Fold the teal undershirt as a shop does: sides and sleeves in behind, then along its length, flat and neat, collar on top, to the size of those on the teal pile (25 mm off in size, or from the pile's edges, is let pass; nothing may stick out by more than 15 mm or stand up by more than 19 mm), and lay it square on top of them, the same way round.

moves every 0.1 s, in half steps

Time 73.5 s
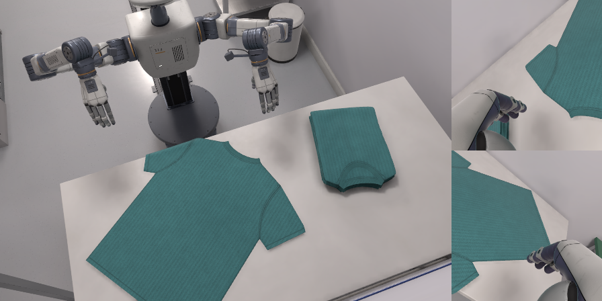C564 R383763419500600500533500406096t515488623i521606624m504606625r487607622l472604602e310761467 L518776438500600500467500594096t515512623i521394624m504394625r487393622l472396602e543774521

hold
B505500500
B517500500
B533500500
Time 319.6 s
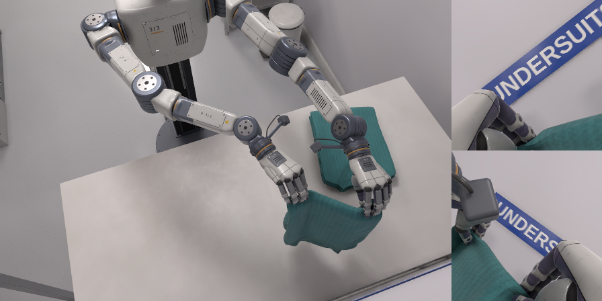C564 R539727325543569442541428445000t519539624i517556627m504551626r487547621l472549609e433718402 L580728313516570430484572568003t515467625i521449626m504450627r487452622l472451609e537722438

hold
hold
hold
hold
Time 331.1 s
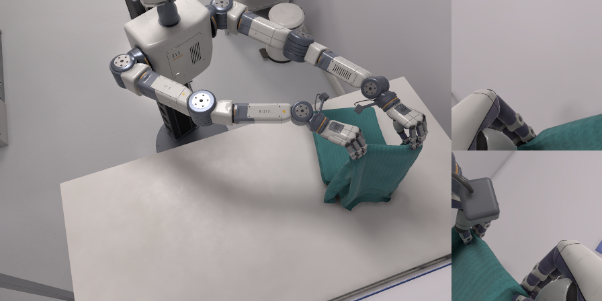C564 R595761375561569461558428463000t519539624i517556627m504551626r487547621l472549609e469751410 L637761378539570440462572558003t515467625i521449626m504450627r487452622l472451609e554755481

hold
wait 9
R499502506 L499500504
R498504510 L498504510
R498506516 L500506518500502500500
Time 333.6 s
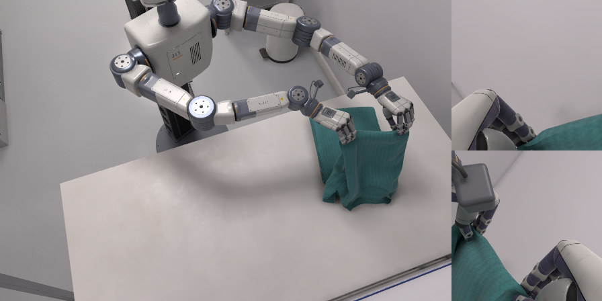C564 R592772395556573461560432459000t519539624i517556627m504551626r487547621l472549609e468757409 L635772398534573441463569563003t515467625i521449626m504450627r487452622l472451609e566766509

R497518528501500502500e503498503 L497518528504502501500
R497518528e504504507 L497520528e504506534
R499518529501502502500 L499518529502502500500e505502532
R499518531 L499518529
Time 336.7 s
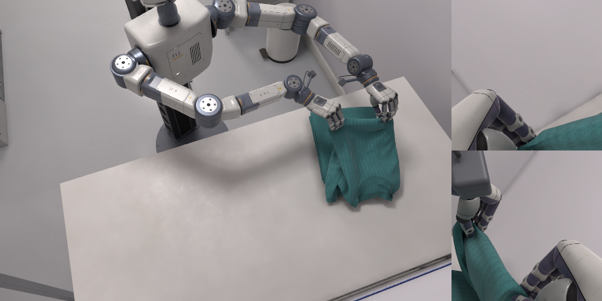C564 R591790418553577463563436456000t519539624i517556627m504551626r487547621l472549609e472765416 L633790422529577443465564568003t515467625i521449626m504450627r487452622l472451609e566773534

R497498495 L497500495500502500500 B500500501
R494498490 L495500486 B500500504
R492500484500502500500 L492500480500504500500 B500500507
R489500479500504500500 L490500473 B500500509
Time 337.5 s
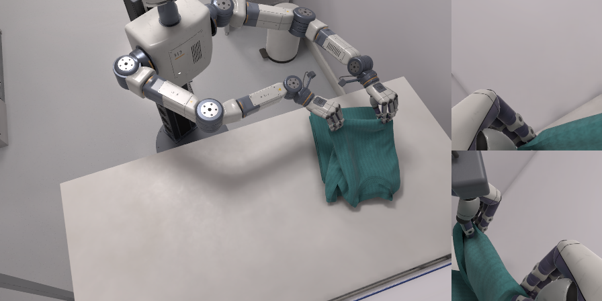C564 R590790418553577463563436456000t519539624i517556627m504551626r487547621l472549609e473766412 L633790421529577442465564568003t515467625i521449626m504450627r487452622l472451609e565775532

R474500455500508500500 L476500443500508500500 B500500520
R472498452500508500500 L473500442500508498500e500496455 B500500521
R471498450500510500500 L472498438500508498500 B500500523
R471500450500510500500 L473498434500508500500 B500500523
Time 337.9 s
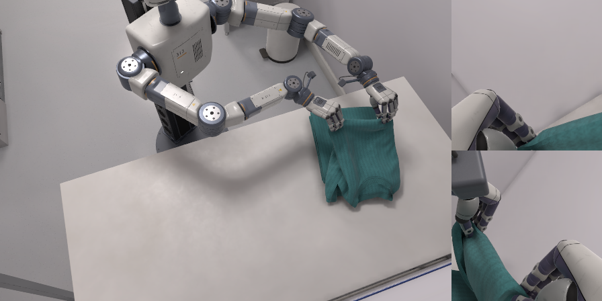C564 R590790417553576463562436456000t519539624i517556627m504551626r487547621l472549609e475765408 L633790421529576443466564568003t515467625i521449626m504450627r487452622l472451609e563775531

R471500448500510500500 L471500433500510500500 B500500523
R470500446500510500500 L471500433500510500500 B500500523
R469500449500508500500e476496463 L472500436500510500500 B500500523
R470500452500508500500e477494466 L472498438500508500500 B500500522
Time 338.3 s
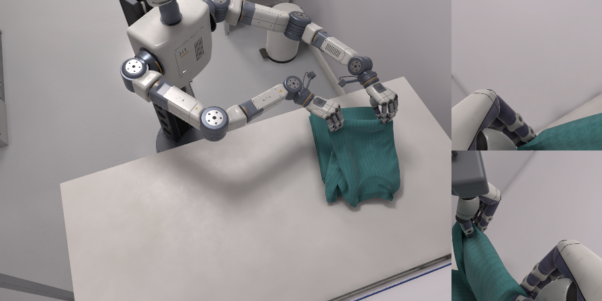C564 R590790417553576463562435456000t519539624i517556627m504551626r487547621l472549609e477766404 L633790421529577442466564568003t515467625i521449626m504450627r487452622l472451609e560776528

R472498452500508500500e482498471 L473498440500508500500 B500500521
R475498457500508502500e480498473 L476500443500508500500 B500500520
R477500460500508500500e483496475 L478502447500508500500 B500500519
R480500464500508500500e483498477 L480500454500506500500 B500500517
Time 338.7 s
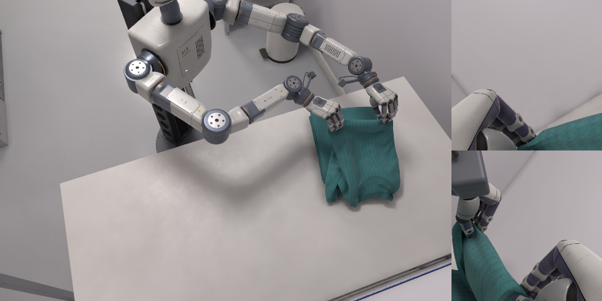C564 R590790417553576463562436456000t519539624i517556627m504551626r487547621l472549609e479765400 L633790421529577442466564568003t515467625i521449626m504450627r487452622l472451609e557776526

R481500469500506500500 L483498461500506500500 B500500514
R486498474500504500500 L485498468 B500500511
R488500481500504500500 L488500472500504500500 B500500509
R491500486 L492500482 B500500507
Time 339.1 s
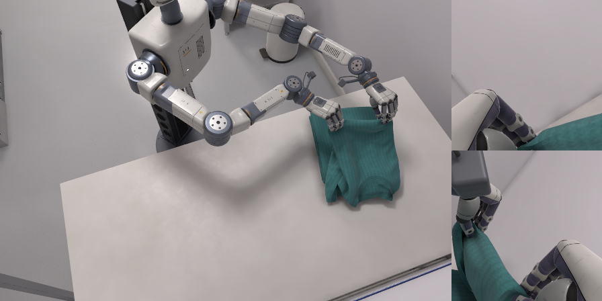C564 R590790417552577463562436456000t519539624i517556627m504551626r487547621l472549609e480765399 L632790420529577442465564568003t515467625i521449626m504450627r487452622l472451609e555775524

R496500493 L496500491 B500500504
L499500496
R498500500
hold
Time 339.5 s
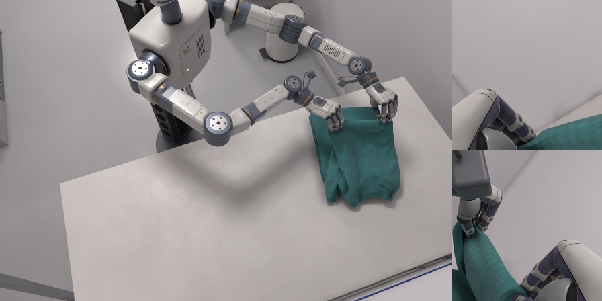C564 R590790417552577463563436456000t519539624i517556627m504551626r487547621l472549609e480765398 L632790420529577442465564568003t515467625i521449626m504450627r487452622l472451609e555775523

hold
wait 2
R499502504 L499502504
R500504508 L500504508
R501508515 L501510515
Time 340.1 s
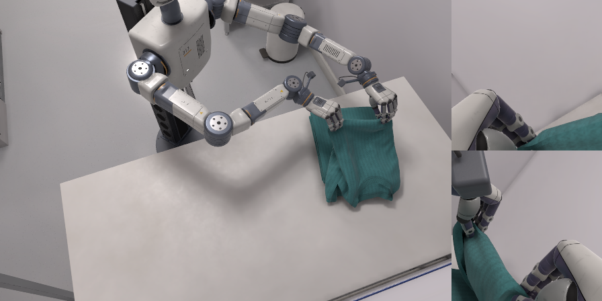C564 R590791418552577463563436456000t519539624i517556627m504551626r487547621l472549609e480766399 L632790421529577443465564568003t515467625i521449626m504450627r487452622l472451609e555776524

R499512520 L500512518500502500500
R498516524502502500500 L499514522
R500516527 L500518527502502500500
R500516525 L499518529
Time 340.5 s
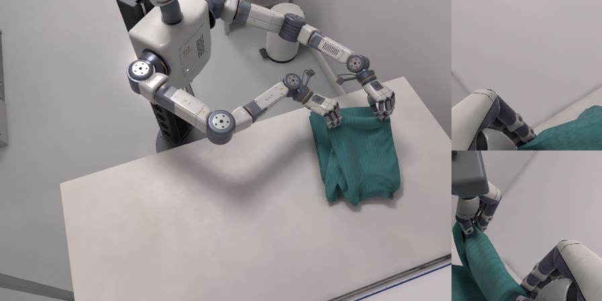C564 R590794423552577463562436455000t519539624i517556627m504551626r487547621l472549609e482768402 L632794426528577443466564569003t515467625i521449626m504450627r487452622l472451609e555779529

R500518527 L500518527
R498518526500502502500 L500518527
R498518526 L500518527500502500500
R500518527502502500500 L500518527
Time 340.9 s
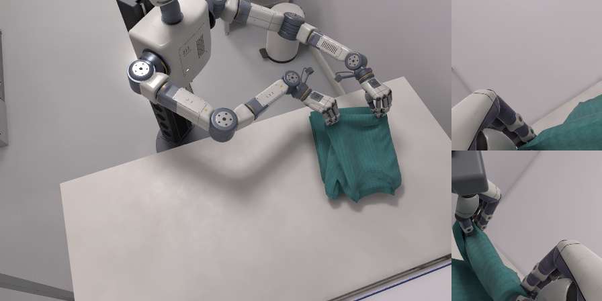C564 R590798429551577462562437454000t519539624i517556627m504551626r487547621l472549609e484770405 L632798432528577443467564569003t515467625i521449626m504450627r487452622l472451609e555782534

R498518524 L498518524502502500500
R498518526e508504516 L498520526
R498520526 L498520526
R498520524500502502500 L500520525502502500500
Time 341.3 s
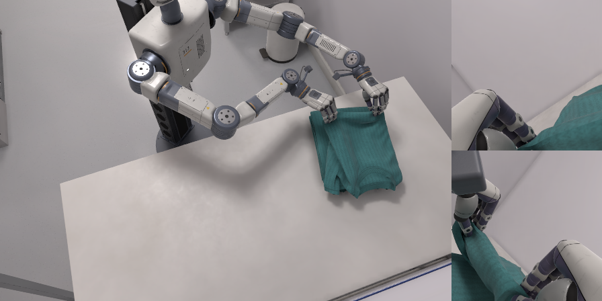C564 R589802434551578463562437453000t519539624i517556627m504551626r487547621l472549609e486772409 L632802438527578443467563570003t515467625i521449626m504450627r487452622l472451609e554785539

R498520526 L500520525
R498518524 L498520524
R498520526502500500500 L498520526
R498520524e504522519 L500520527
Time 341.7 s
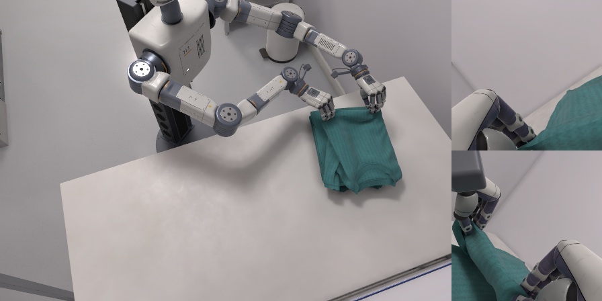C564 R589807440550578463562438452000t519539624i517556627m504551626r487547621l472549609e487775413 L631807443527578443467563571003t515467625i521449626m504450627r487452622l472451609e553788543

R498520524e501532521 L498520524502502500500
R499520522500502500500 L497520520
R498516518 L500516518
R499512514 L501512515
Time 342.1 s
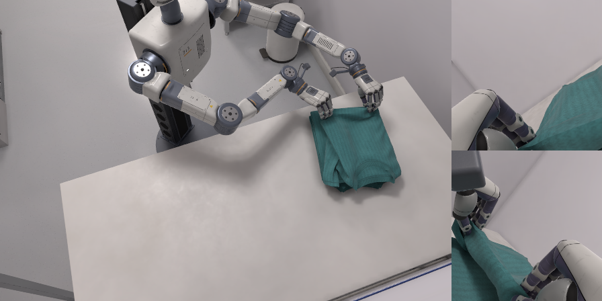C564 R589811444549578462562438452000t519539624i517556627m504551626r487547621l472549609e488780418 L631811447526578444468562572003t515467625i521449626m504450627r487452622l472451609e552790546

R500508510 L500508510
R499504506
L500502502
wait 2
R499502504 L500502502
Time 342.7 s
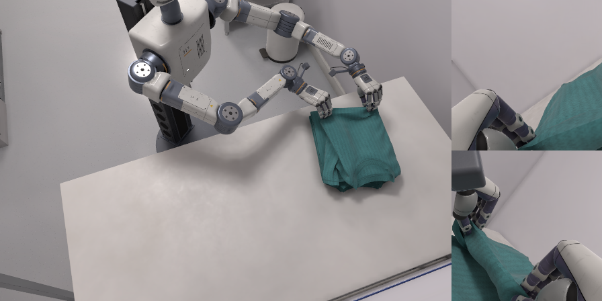C564 R589811445549578462562438452000t519539624i517556627m504551626r487547621l472549609e488781419 L631811448526578444468562572003t515467625i521449626m504450627r487452622l472451609e552791547

R499504506 L499504504
R500506510501500502500 L500504508500502502500
R499506512 L502506511
R498508516500502500500 L501508513
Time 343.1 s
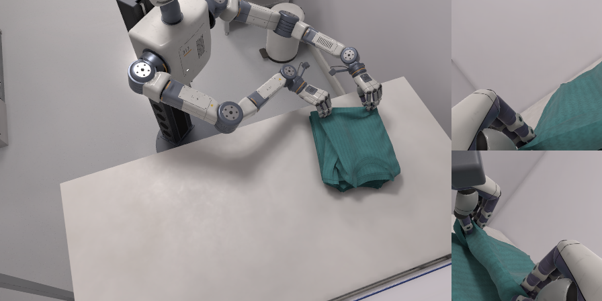C564 R588813447548579463563439451000t519539624i517556627m504551626r487547621l472549609e488781420 L631812450525578443468562572003t515467625i521449626m504450627r487452622l472451609e551791548

R498510518 L499512514
R500510518 L499512514502502500500
R500510516 L499510514
R498510516 L501508515
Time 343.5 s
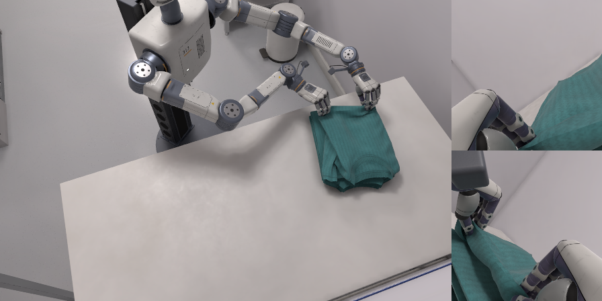C564 R588815450548579462562438451000t519538624i517556627m504551626r487547621l472549609e489783424 L630815453524579444469561572003t515467625i521449626m504450627r487452622l472451609e551793550

R499508514502502500500 L499508512
R499506512 L500508508
R500504508 L501508506
R499502504
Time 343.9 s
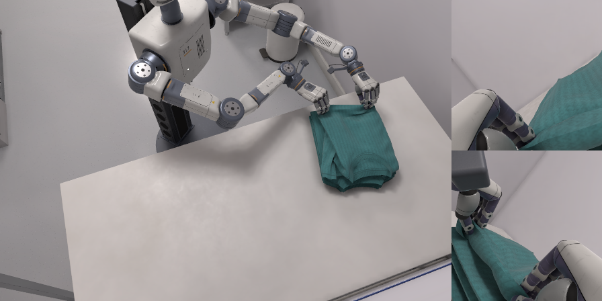C564 R588816453548579462561439450000t519538624i517556627m504551626r487547621l472549609e489784426 L630816454524579443469561572003t515467625i521449626m504450627r487452622l472451609e550794551

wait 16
L500500500
Rt498518493i503485495m501497497r500505501l499504501 Lt502477491i499510496m501505496r500496500l499495501
R500498502t497500498i503501498m500511499r499517502l498515502 L502498500t501495497i500493500m500488500r499485501l498488501
R500496502t495484500i503515499m500517500r498525500l499523501 L502498500t500510499i500482501m500482499r500477501l499476500
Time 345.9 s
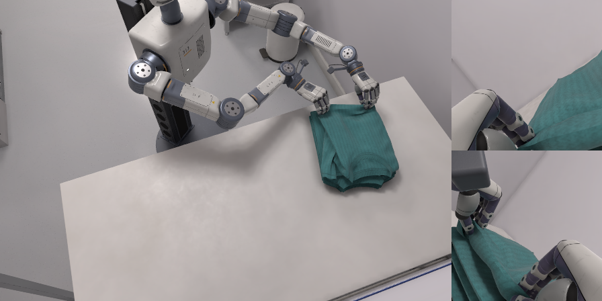C564 R588816453548579462562439450002t520538624i520557627m504554625r487553622l471554610e489784426 L630816455524579444469561572005t515466625i521447626m504446627r487447622l471446610e550793551

R502496500t495480500i501518499m500520500r500519499l501522499 L500496500t500515500i500480500m500480498r500482500l501478499e503492503
R500496500t497481501i501518499m500515500r501509499l502513498 L500496500t500517500i500481498m501485498r501492498e503492503
Rt499492500i500508499r501505500l502506499 L500496500t500508500i500491498m500492499r500494499l501493499e501496502
R500498498i500501500m500502500 L500498500t500502500i500497499e502498500
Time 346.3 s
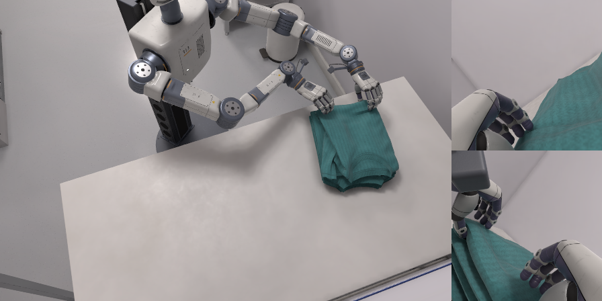C564 R588815453548579462562439450042t515518624i521576625m504574625r487572622l472576609e489783426 L630815455524579444469561573041t515481624i521425625m504426625r487429621l472424609e551792552

R500496498t500501500 L500496500r500496500
R500496500 L500496500
L500496500
R500496500 L500496500i500501500
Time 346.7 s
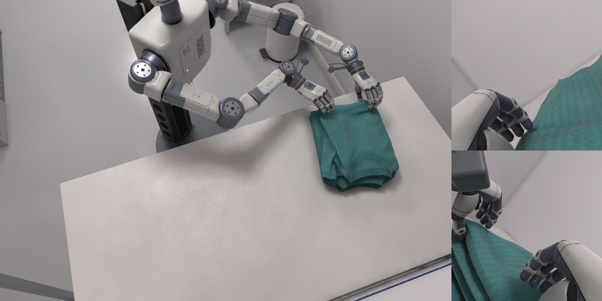C564 R588815453548579462562439450041t515519624i521574626m504574625r487574622l473577610e489783426 L630815455524579444469561573041t515481624i521425625m504425625r487425622l472423609e551792552

R500490500500502502500 L500490502
R500482502 L500482502502502500500
R501478504501504502500 L501478504504502501500
R501478504501504502500 L500478502
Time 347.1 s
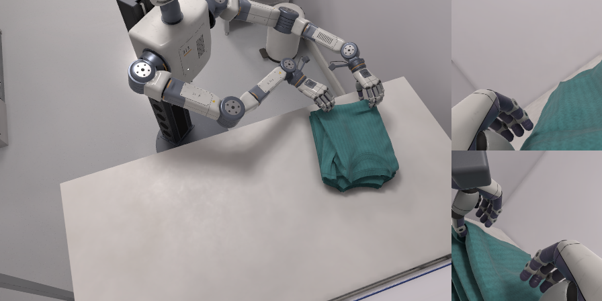C564 R588811453546580462562440449041t515519624i521574626m504574625r487574622l473577610e490782426 L630811455523580445469560574041t515481624i521426625m504425625r487425621l472423609e552790553

R501480502501504502500 L500480502501500502500
R500480502501504502500 L500478502503500503500
R496478499505508505500 L504478501508500502500
R493474496507512506500e508482508 L507476497510502502500
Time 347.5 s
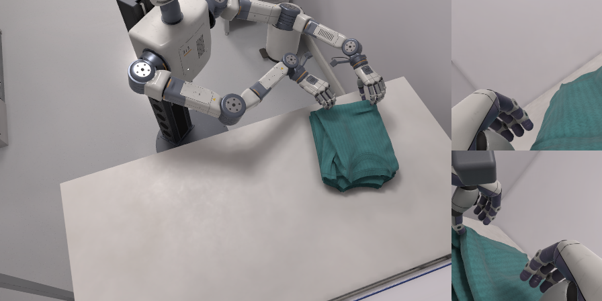C564 R588807454542582461561443445041t515519624i521574626m504574625r487574622l473577610e491779428 L631807456522582447468557575041t515481624i521426625m504425625r487425621l472423609e553786553

R493474494508516508500e509478512 L509476496509504504500
R494476492508518508500e509476514 L509474496511502505500
R494478492508516508500e509474512 L509476496511502505500
R494474492508516508500e508468510 L509474496511502505500
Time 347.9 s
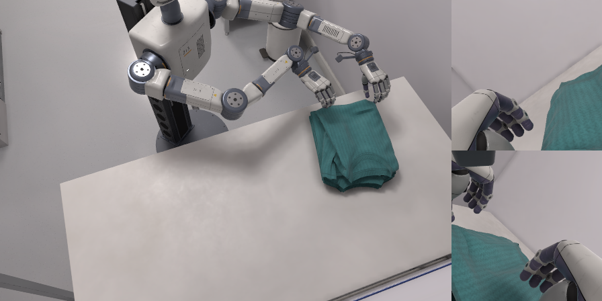C564 R586803452534586462557449436041t515519624i521574626m504574625r487574622l473577610e493774430 L632802455519586453468551580041t515481624i521426625m504425625r487425621l472423609e556780550

R492476492508516508500e510460511 L509476496511502505500
R493478494508516508500e509456512 L509476496510502502500
R497486497 L504486499506502501500
hold
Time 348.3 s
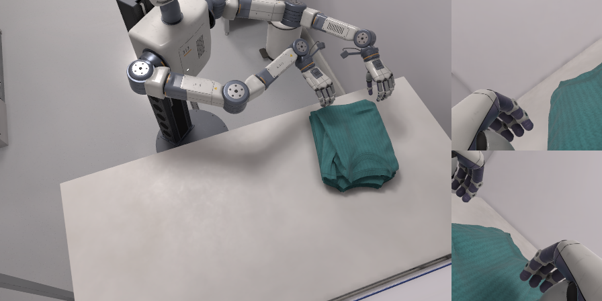C564 R584798451525590464552456427041t515519624i521574626m504574625r487574622l473577610e495767433 L634797455515590459468544584041t515481624i521426625m504425625r487425621l472423609e557774545

hold
hold
Lt504498501i501496501
Lt529484498i501479500m500487503r500495501
Lt548463486i503457492m500462501r499480501l497491499
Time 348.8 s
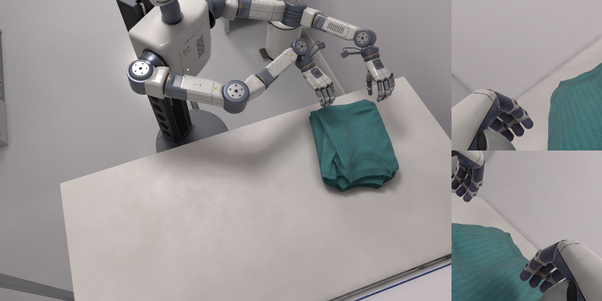C564 R584798451525590464552456427041t515519624i521574626m504574625r487574622l473577610e495767433 L634797455515590459468544584042t524477625i521419626m504422626r487424622l472423609e557774545

Lt547444468i505442475m500441490r497458496l493477493
Lt519437456i504456475m501443479r496446483l491467486
Lt492449462i502479485m501466482r497458481l492469482
Lt489472478i501491491r498478485l496481487
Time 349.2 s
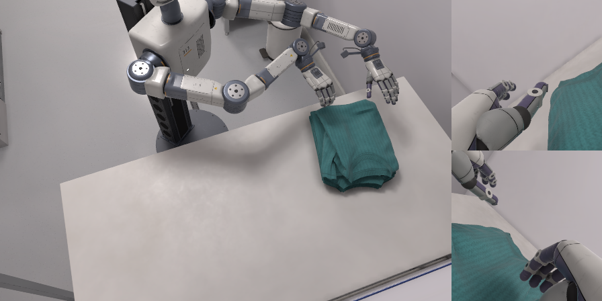C564 R584798451525590464552456427041t515519624i521574626m504574625r487574622l473577610e495767433 L634797455515590459468544584040t570416588i526363603m504360614r484374613l464395600e557774545

Lt490487490i501495495m500491492r499490491l498490491
Lt495496498m500493493r499492492l498494494
Rt505502500i500504500m500501500 Lt495498500
Rt529517498i501522499m500512502r500506500l499501500 Lr500497497
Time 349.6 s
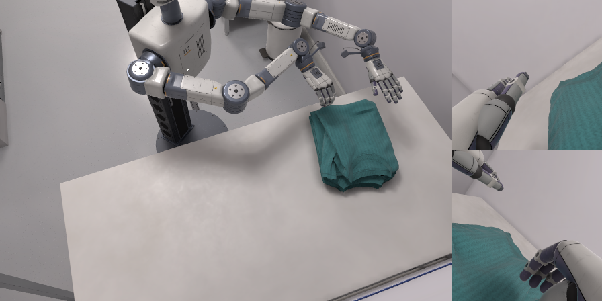C564 R584798451525590464552456427041t516519624i521575626m504574625r487574622l473577610e495767433 L634797455515590459468544584029t557396574i527356597m504347603r482355598l460378586e557774545

Rt549538486i503544491m500532502r499524501l497510498 Ll500499499
Rt547556469i504554479m500563487r497545494l492524493
Rt519563456i504544474m501562477r496556480l490538482
Rt492551462i503525481m501537481r497543477l491535478
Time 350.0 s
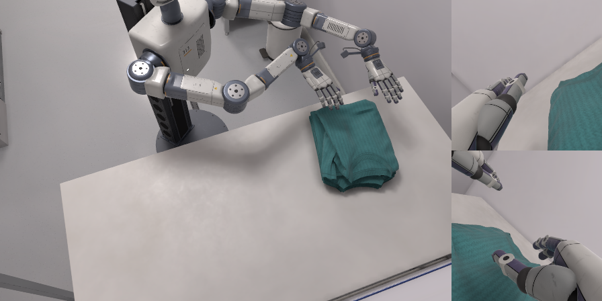C564 R584798451525590464552456427047t570564604i524626613m504624623r485610620l467594606e495767433 L634797455515590459468544584029t555396574i527356597m504347602r482355597l460377585e557774545

Rt485530477i502510490m501514490l496518486
Rt489512492i501504496m500506494r500508492l498506493
Rt494503499m500506494r500504496l499503497
R499494496502498500500
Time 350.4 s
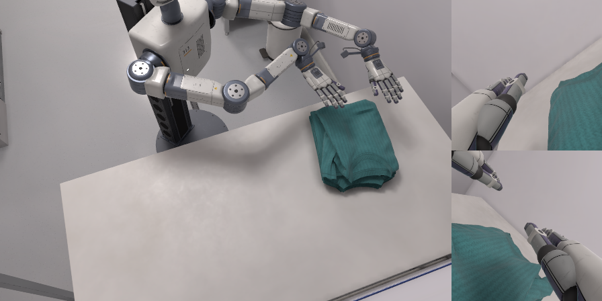C564 R584798451525590464552456427029t557604574i527643597m505651604r483643599l460621587e495767433 L634797455515590459468544584029t555396574i527356597m504347602r482355597l460377585e557774545

R496486489503496503500e495484476
R494476480505490503500l500501499e492472457
R492466471507484506500l500501498e487462441
R488456462511480507500e480452427
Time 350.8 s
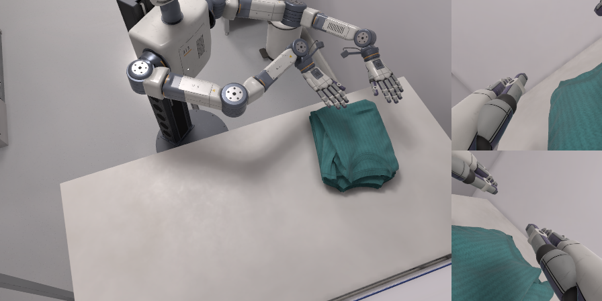C564 R583793447525592469559460429030t555604574i527643597m505653602r483645597l460624585e493762424 L634798455515590459468544584029t555396574i527356597m504347602r482355597l460377585e557774545

R487448458512478509500e475448424
R488442456514476510500l500501499e468442427 Le502496500
R488442456514474510500e463450430
R486442454514474510500
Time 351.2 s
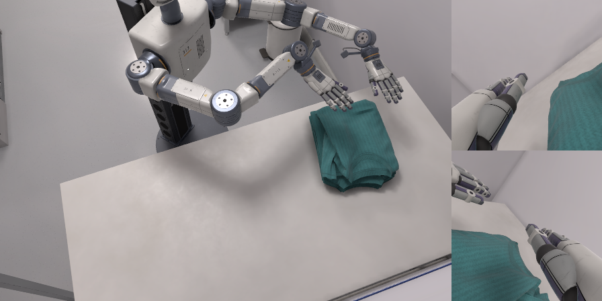C564 R580781438523596482573471438030t555604574i527643597m505653602r483645597l460623586e487750408 L634798455515590459468544584029t555396574i527356597m504347602r482355597l460377585e557774545

R488442454514474510500l500501498
R489442452515474508500
R488442454513474507500
R488444454512474509500l499501499
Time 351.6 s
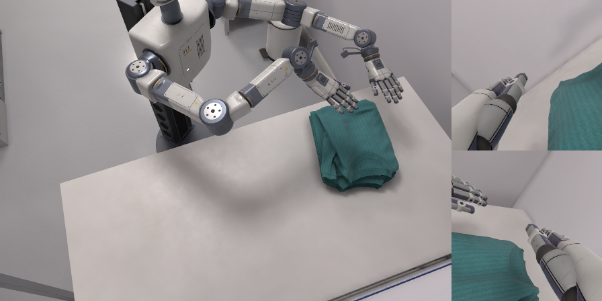C564 R577769429519598496585482451030t555604574i527643597m505653602r483645597l461622587e480746397 L634797455515590459468544584029t555396574i527356597m504347602r482355597l460377585e557774545

R488444454514476510500
R488446456512476509500l499502498
R491452461511478507500l500502498
R493462468509482504500e490482491
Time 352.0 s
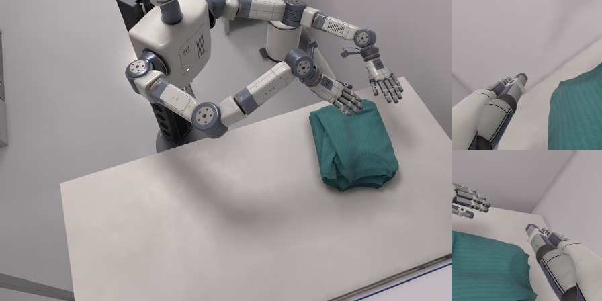C564 R575757420512599508594491466030t555604574i527643597m505653602r483645597l460623585e475743393 L634797455515590459468544584029t555396574i527356597m504347602r482355597l460377585e557774545

R495472478507488504500
R497482487503494503500
Rl500499501
hold
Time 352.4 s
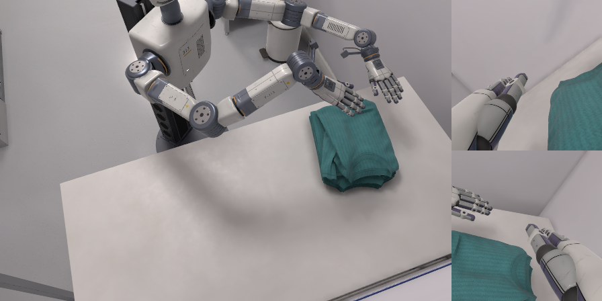C564 R574753417509599512596494472030t555604574i527643597m505653602r483645597l460624584e474741392 L634797455515590459468544584029t555396574i527356597m504347602r482355597l460377585e557774545

R500502500500500500500l500499501
hold
L500506500
L498514501
